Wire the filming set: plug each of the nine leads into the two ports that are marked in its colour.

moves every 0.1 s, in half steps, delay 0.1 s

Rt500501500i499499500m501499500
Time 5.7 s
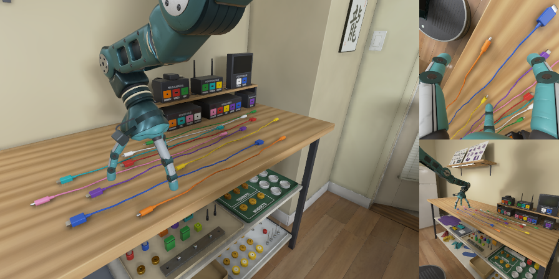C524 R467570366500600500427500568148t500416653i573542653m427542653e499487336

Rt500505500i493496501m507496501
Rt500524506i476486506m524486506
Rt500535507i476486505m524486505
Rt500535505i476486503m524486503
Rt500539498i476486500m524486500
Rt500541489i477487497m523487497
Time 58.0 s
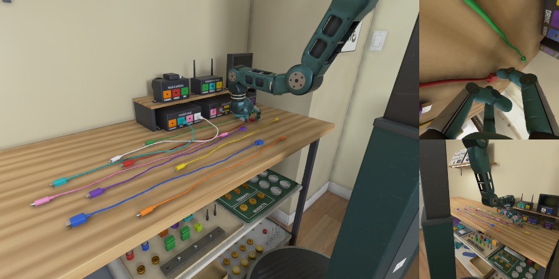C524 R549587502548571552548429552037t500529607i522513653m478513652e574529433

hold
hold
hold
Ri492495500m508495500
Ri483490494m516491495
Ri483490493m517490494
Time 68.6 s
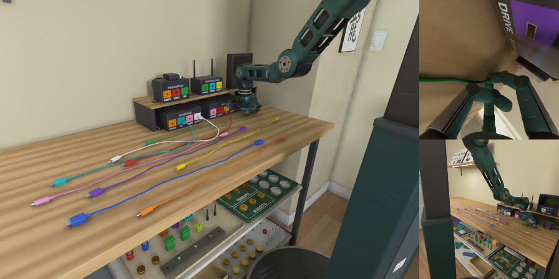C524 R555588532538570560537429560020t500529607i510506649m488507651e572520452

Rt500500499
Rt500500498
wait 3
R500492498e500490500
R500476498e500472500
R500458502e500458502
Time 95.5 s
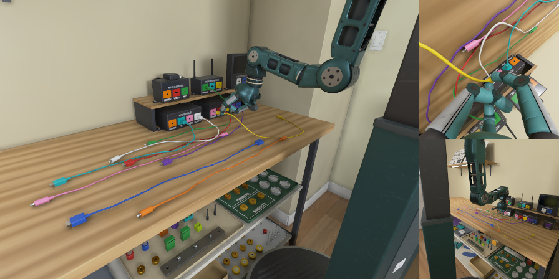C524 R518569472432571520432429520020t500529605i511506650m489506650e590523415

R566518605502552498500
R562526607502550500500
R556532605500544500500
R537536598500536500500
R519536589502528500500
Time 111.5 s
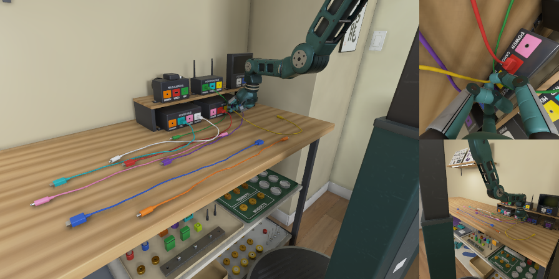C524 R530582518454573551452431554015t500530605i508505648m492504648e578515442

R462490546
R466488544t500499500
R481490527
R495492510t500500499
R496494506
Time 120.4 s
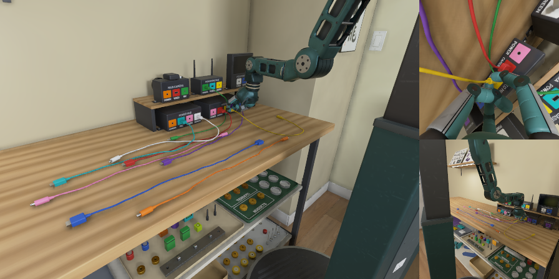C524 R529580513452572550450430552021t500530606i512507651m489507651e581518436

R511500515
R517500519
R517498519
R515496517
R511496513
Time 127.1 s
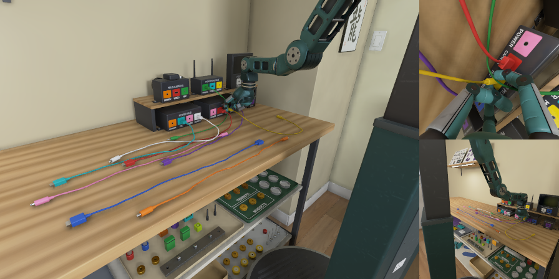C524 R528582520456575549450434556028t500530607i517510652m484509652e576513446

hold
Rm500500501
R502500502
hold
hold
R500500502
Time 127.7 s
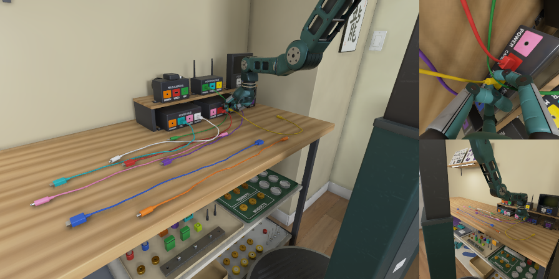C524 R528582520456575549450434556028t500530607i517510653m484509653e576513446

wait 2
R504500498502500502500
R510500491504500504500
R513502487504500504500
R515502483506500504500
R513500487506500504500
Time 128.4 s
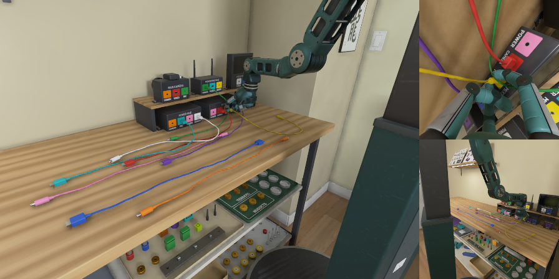C524 R530582519454573551451432554029t500530607i517510653m484509653e578515442

R509500489504500504500
R504500496
hold
hold
hold
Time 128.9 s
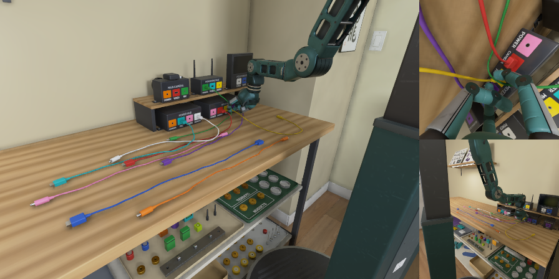C524 R531582517453571553453429552028t500530607i516509653m484509653e581517438

hold
hold
hold
R500500500
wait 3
Ri491495500m509495500
Ri482490491m518489490
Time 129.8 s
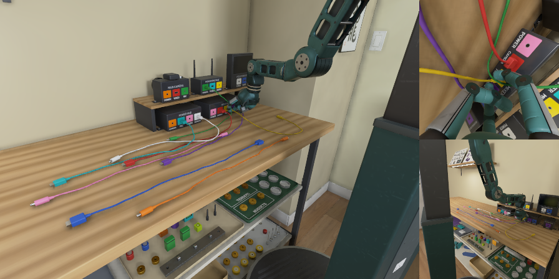C524 R531582517453571553453429552028t500530607i516509653m484509653e581517438

Ri482489489m518490489
Ri485491490m518490488
Ri481489486m519489486
hold
Rt500500499
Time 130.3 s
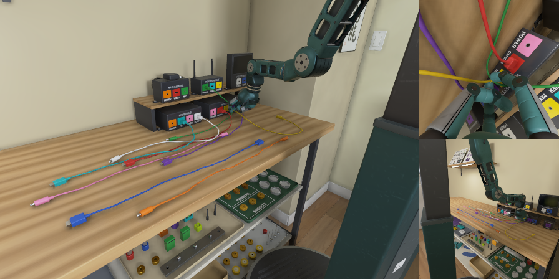C524 R531582517453571553453429552018t500530607i510506651m491505651e581517438

hold
hold
hold
hold
R498498500
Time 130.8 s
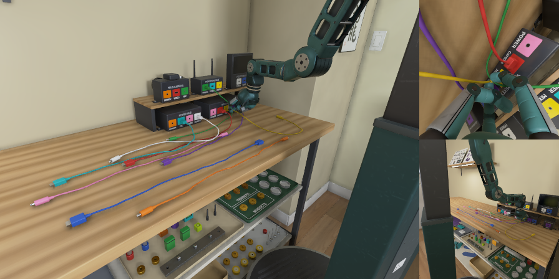C524 R531582517453571553453429552018t500530606i510506651m491505651e581517438

R496498502
R492498506
R487496513
R481496519
R477494525
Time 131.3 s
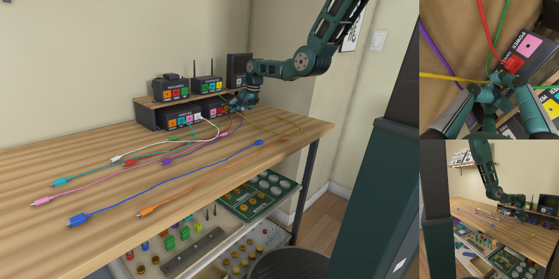C524 R531582517453571552452430553017t500529606i509505650m491505651e580516440

R475492527502500502500t500500499i483490489m517490488
R474492529i483490488
R475490527m518490488
R477490527t500500501
R487492517
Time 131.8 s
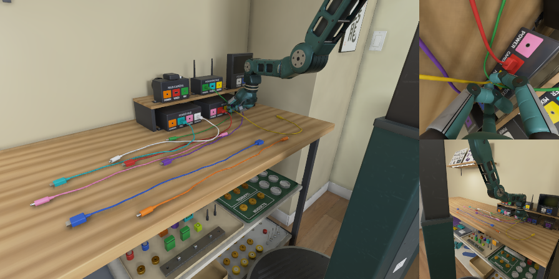C524 R530582518454572552452431554016t500530605i509505649m492505649e578515442

R494494506
R496494504
hold
Rt500500501
Rt500500499
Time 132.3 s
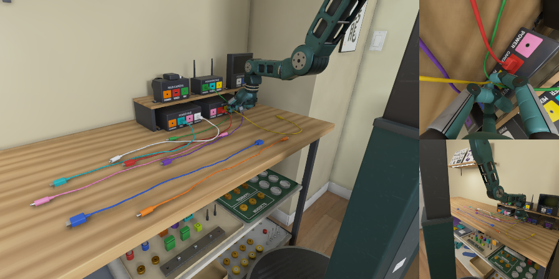C524 R530582518454571552452430553016t500530606i509505649m492505650e579516440

Ri499499497m502499497
Ri509505499m491505499
Ri509505499m491505499
Rt500500501i509505498m490505498
Ri505503501m490506500
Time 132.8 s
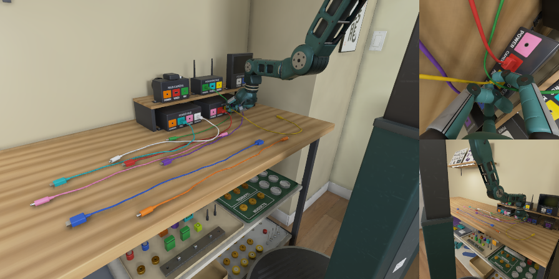C524 R529581519453571553453429553025t500530605i515509648m486508648e579516441

Ri501501503m497502503
Rt500500501i498499504m501499504
Rm504498503
Ri498499502m503498502
hold
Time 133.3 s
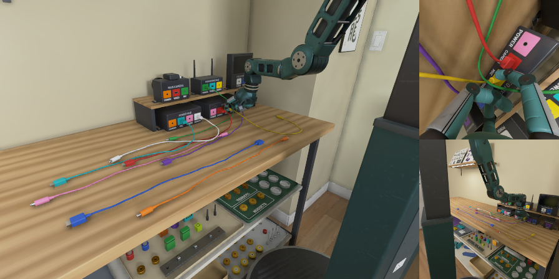C524 R529581519453571553453429553032t500530606i518510651m481511651e579516441

hold
hold
R513498479
R524494457
R533488444
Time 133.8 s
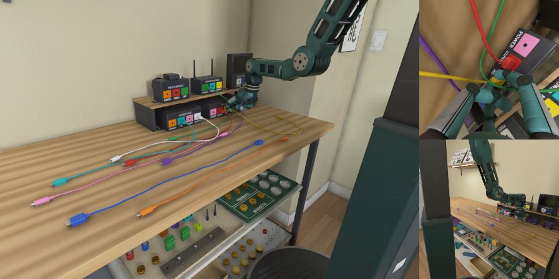C524 R531581516453571553453429553030t500530607i517510653m483510653e580516439

R535482446
R534482456
R524484471
R515490485
R506496494
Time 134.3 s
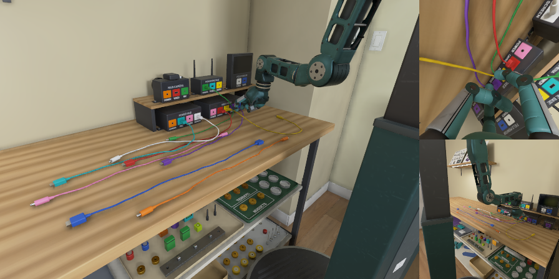C524 R539577505453571553453429553030t500530607i517510653m483510653e587521426

R502498498
hold
hold
hold
R512480505
R531460512500504500500
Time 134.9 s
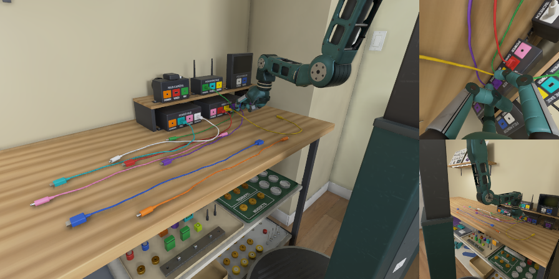C524 R539576504453571553453429553030t500530607i517510653m483510653e588522425

R563456519500506500500
R593466521500508500500
R611482518500510500500
R617494512500512500500
R616508504500512500500
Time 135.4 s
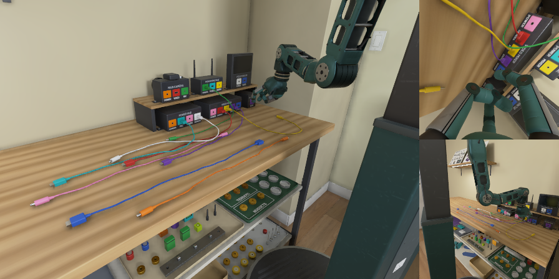C524 R561568509456571556457429556030t500530607i517510653m483510653e592522424

R614520498500512500500
R602536493500510498500
R583544487500510498500
R553548489
R528544493
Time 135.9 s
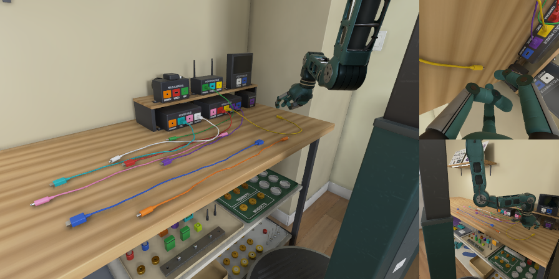C524 R588575508461571559462429560030t500530607i517510653m483510653e597523419

R510530495
R504514498
R502504498500502500500
hold
hold
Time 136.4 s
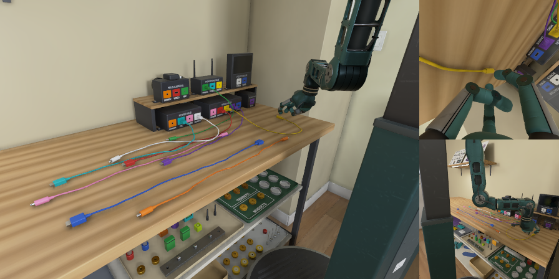C524 R590581507462571560462429560030t500530607i517510653m483510653e597523418

hold
R496512506
R495524510500498498500
R495528510
R496526506502498500500
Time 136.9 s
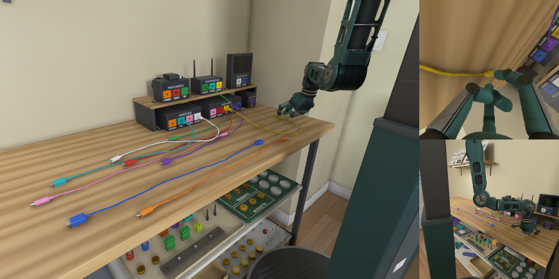C524 R589584509462571559461430560030t500530607i517510653m483510653e597523419

R498522504
R500514500
R500506500
hold
hold
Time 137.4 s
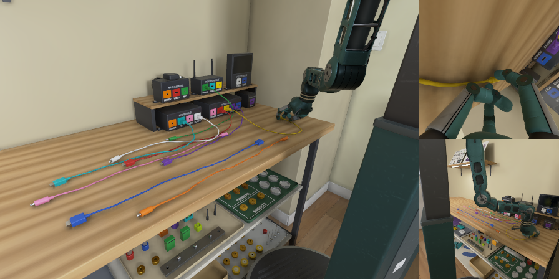C524 R589588509461570560461429559030t500530607i517510653m483510653e597523421

hold
Ri484491494m516491494
Ri482490492m518490492
Ri482489490m517490491
Ri481489487m519489487
hold
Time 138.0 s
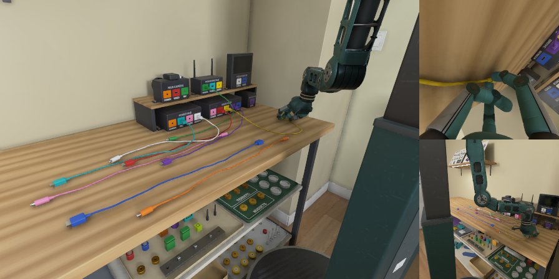C524 R589588509462570560461429559021t500530607i512507651m489506651e597523421

hold
hold
Rt500500499
Rt500500498
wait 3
R492472506
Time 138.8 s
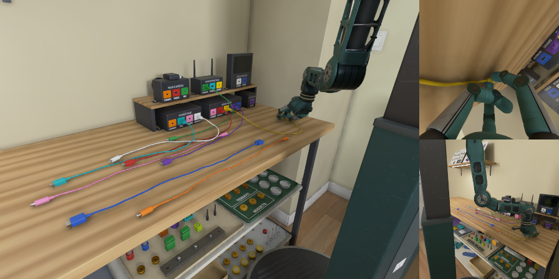C524 R589588509462570560461429559020t500530605i511506651m489506651e597523421

R481440515500498500500
R455414526504494500500
R432404532506494500500
R412404531508492500500
R399412525506492502500
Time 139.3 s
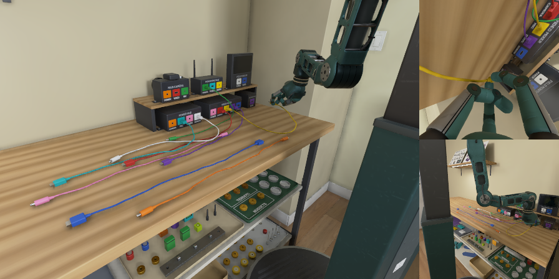C524 R578569515460569561459427555020t500530605i511506651m489506651e596522423

R389424518504490504500
R380434512504490504500
R374448507502490502500
R372462503498492502500
R378484503496492500500
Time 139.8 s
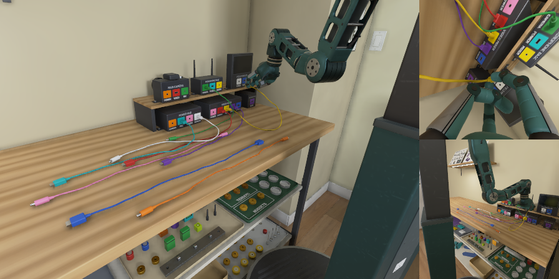C524 R546551518454566559456425550020t500530605i511506651m489506651e588520432

R388504508494492498500
R417514517492496498500
R447516521494498498500
R475512515
R488504509498498500500
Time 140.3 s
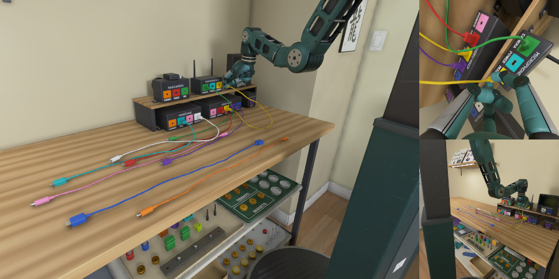C524 R524553521454570554452429552020t500530605i511506651m489506651e576514443

hold
hold
R500502500
hold
hold
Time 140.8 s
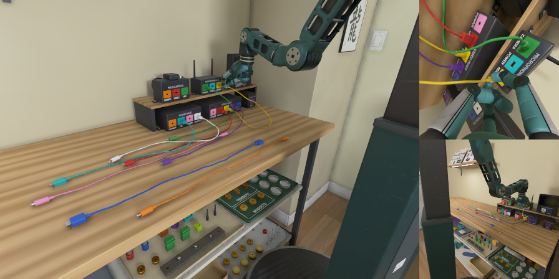C524 R523554521453571553452429552020t500530605i511506651m489506651e575513445

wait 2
R498498504500502500500
R496498508
R494498508
R494500508
R492500506
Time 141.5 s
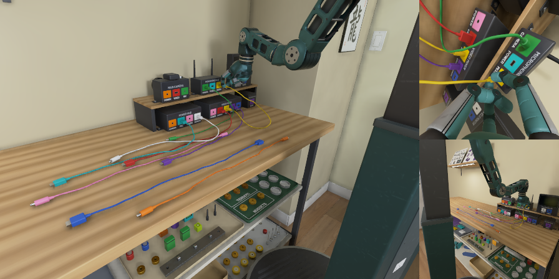C524 R522553523454571554453429552020t500530605i511506651m489506651e574512446

R492500506
R494498506
R494498508
hold
hold
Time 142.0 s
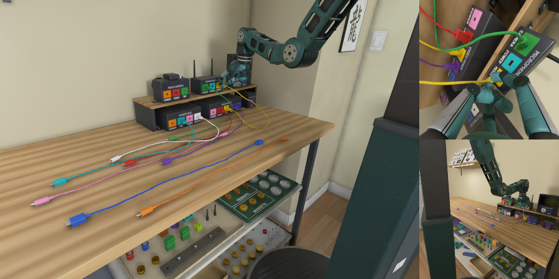C524 R521553524454571553453429552020t500530605i511506651m489506651e573511447

hold
Rt500500502i500500499m500500499
Rt500500501i507504500m493504500
Rt500500499i509505499m491505499
Rt500500499i510506499m490506499
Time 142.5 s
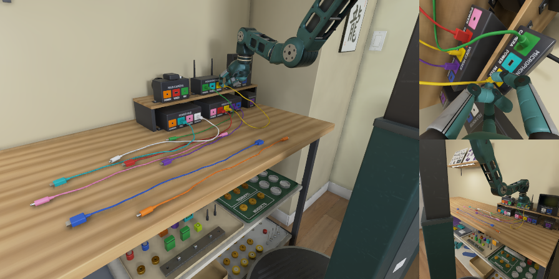C524 R520553525454571554453429552023t500530606i513507650m487507650e573511448

Ri501501501m499501501
Rt500500501i496498502m504498502
Ri494496502m506497502
Rt500500501
hold
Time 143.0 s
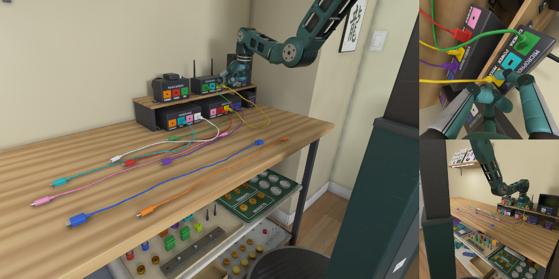C524 R520553525454571554453429552029t500530606i517510652m484509652e573511448

hold
R506504494498500500500
R513508487m501500501
R513508487
R508504494500498500500
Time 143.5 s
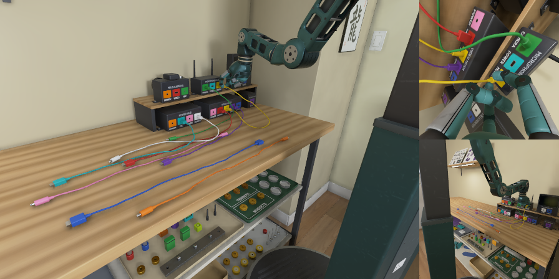C524 R522554523454571553453430553025t500530606i514508652m486508652e574512447

R502500498
hold
hold
hold
hold
Ri482490491m517490490
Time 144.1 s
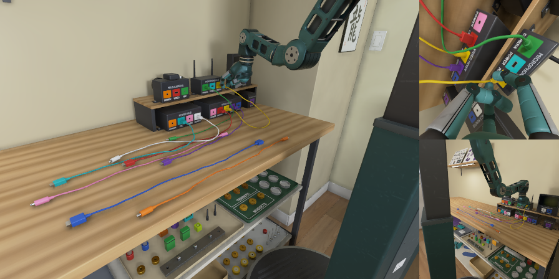C524 R522555523453571553452430553025t500530606i514508652m486508653e574512446

hold
Ri485491491m515491490
Ri481489486m519489486
hold
R502500500
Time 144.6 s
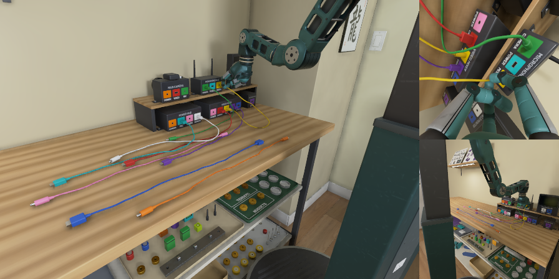C524 R522555523453571552452430553016t500530606i508505650m492505650e574512446

hold
Rt500500499
hold
hold
R498498500
R496494502
